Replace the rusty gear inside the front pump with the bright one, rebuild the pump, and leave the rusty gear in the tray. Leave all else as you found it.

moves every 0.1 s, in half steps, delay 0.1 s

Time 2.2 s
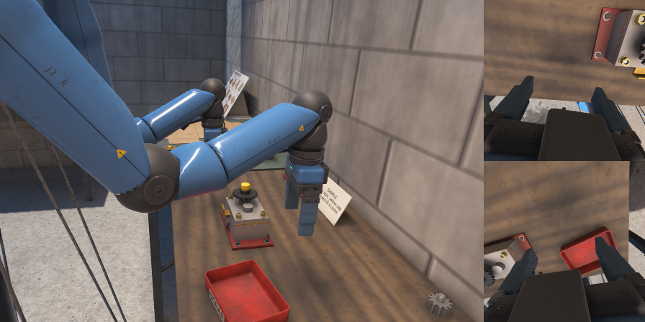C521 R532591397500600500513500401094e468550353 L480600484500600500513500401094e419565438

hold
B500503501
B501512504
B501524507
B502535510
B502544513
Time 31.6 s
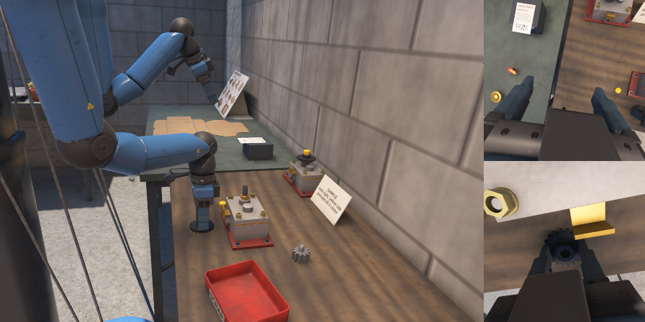C521 R476629450500600500523500403044e433549386 L475554532538589525526516405094e401550480

R502460500500500500493
R514438501
R528422502
R548422507
R566430509
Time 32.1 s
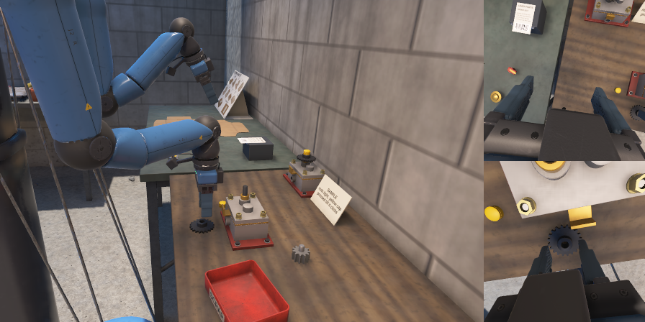C521 R479616450500600500523500403039e433549385 L475554532538589525526516405094e401550480

R580442510
R588456512
R581478513
R568498509
R538518505
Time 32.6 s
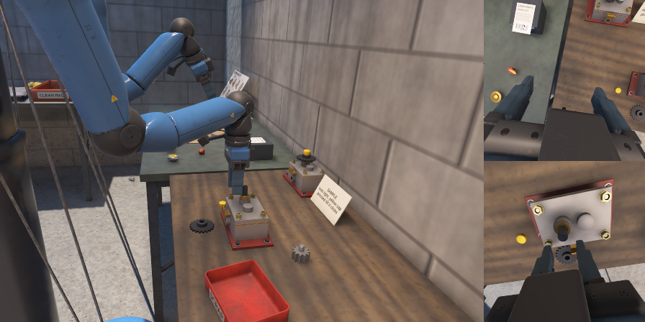C521 R500602453499600500523500403037e445545395 L475554532538589525526516405094e401550480

R514530501
R502528500
R498518500
R498508500
hold
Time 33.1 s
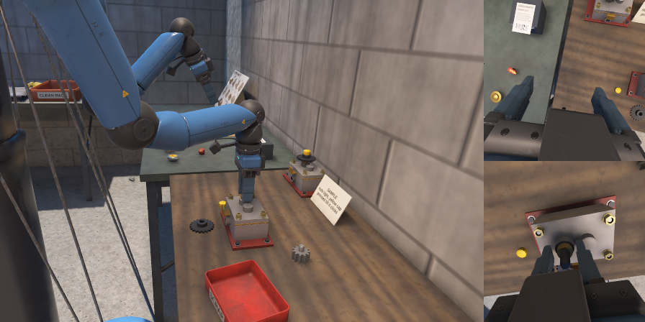C521 R506608454500600500523500403037e449543398 L475554532538589525526516405094e401550480

hold
R500500500500500500463
hold
hold
hold
hold
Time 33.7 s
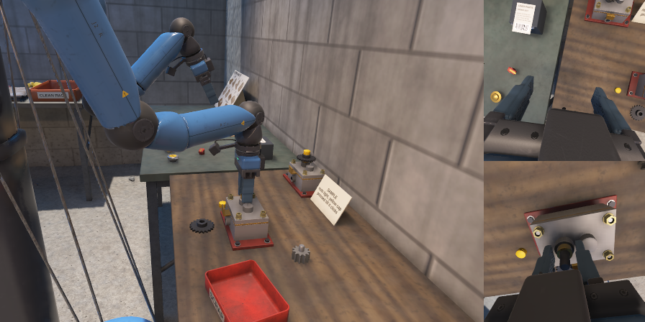C521 R506609454500600500523500403028e449543398 L475554532538589525526516405094e401550480

hold
hold
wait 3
R500478500
R500458500
R498446500
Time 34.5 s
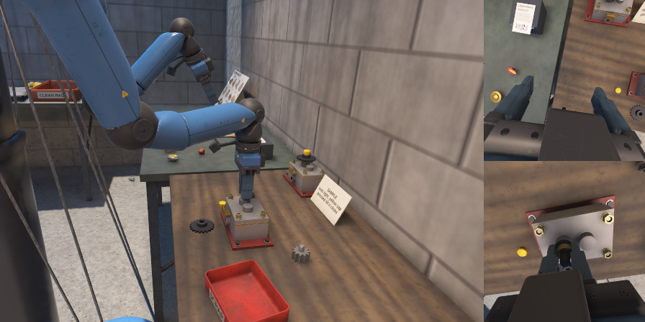C521 R506605454500600500523500403022e449544398 L475554532538589525526516405094e401550480

R498442501
R487440511
R472444524
R452478540
R436518555
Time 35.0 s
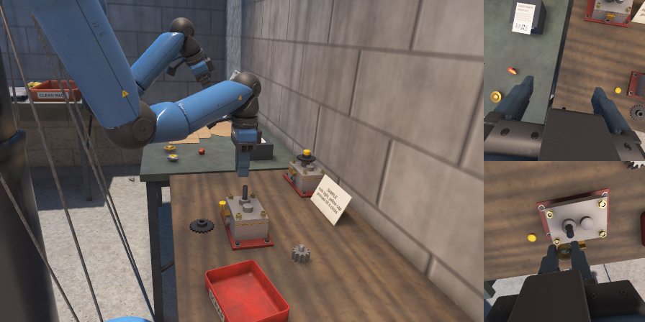C521 R501591457500600500522500403022e448543399 L475554532538589525526516405094e401550480

R431550558
R434568555
R442580548
R449586544
R457592537
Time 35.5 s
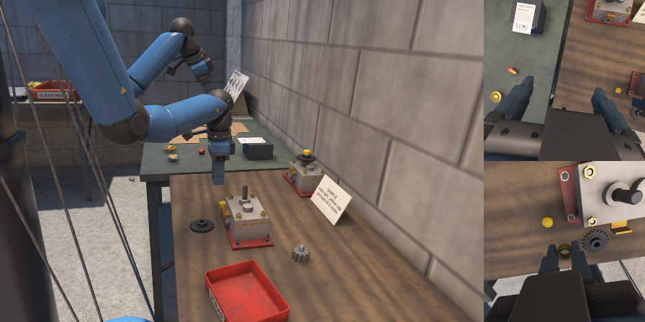C521 R484607472500600499523499403022e443543404 L475554532538589525526516405094e401550480

R467594529
R479580518
R492558508
R498538501
R500522500500500500514
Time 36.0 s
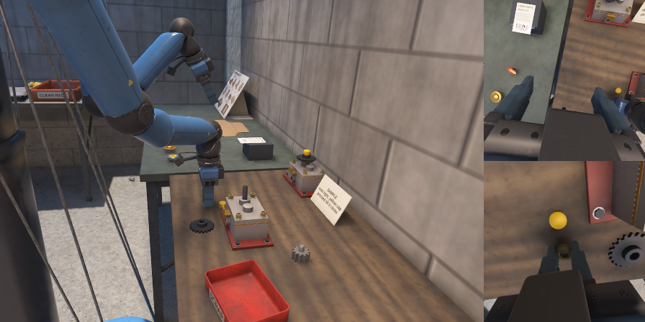C521 R477628477500600499523499403022e444540411 L475554532538589525526516405094e401550480

R500510498
hold
hold
hold
R500500500
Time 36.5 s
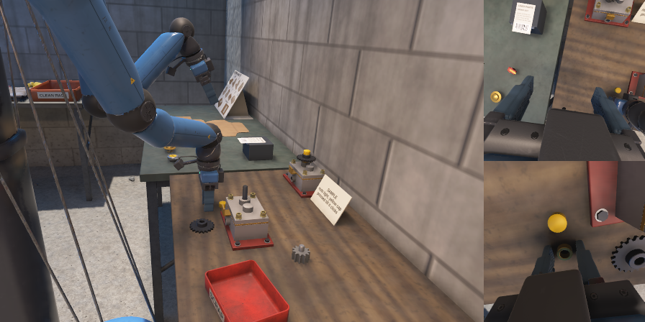C521 R477630477500600499523499403036e444539413 L475554532538589525526516405094e401550480

hold
hold
R500480500500508500500
R501458496500522500487
R510440482500550500500
R521428462500578500500
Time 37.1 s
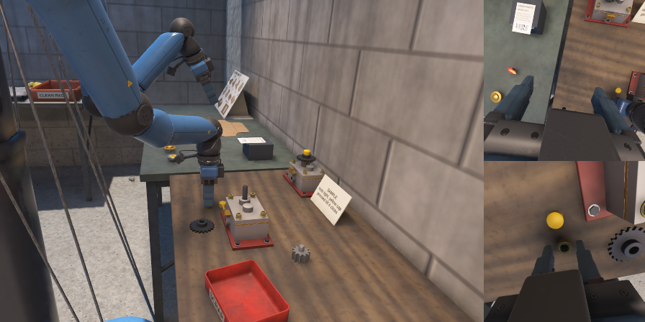C521 R478624477500600499510499401036e443540410 L475554532538589525526516405094e401550480

R532430442500592500500
R539440427500594500500
R544452418498594500500
R547462412498594500500
R549472411498594500500
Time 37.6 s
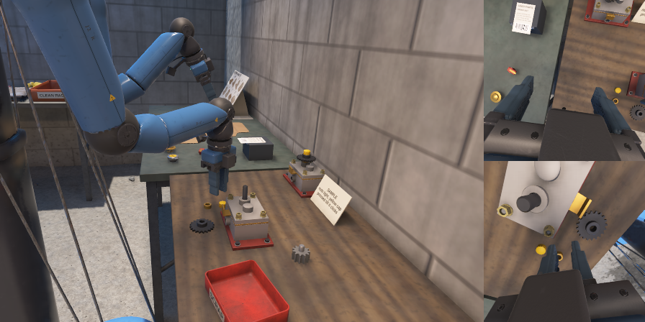C521 R488608459500600500431500427023e440546396 L475554532538589525526516405094e401550480

R550482409500594500500
R549496411500594500500
R546510418498592500500
R532526444498580500500
R515534473498564500500
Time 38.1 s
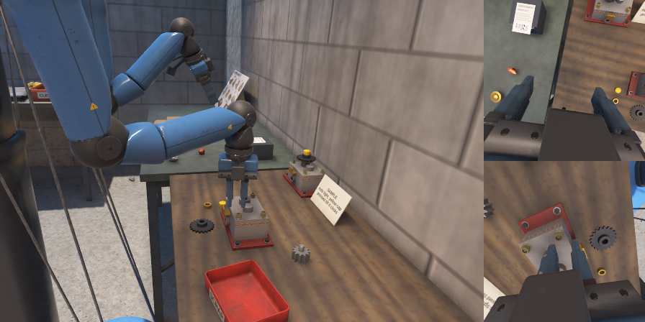C521 R501606436500600500400500507023e439548386 L475554532538589525526516405094e401550480

R504530491498538500500
R502520499500512498476
R500510500
hold
hold
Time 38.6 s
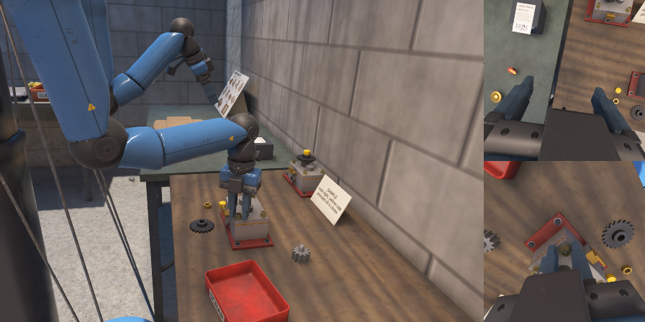C521 R502612434500600500404500530023e438548385 L475554532538589525526516405094e401550480

hold
hold
hold
hold
R500498500500452500500
R500498500498402500500
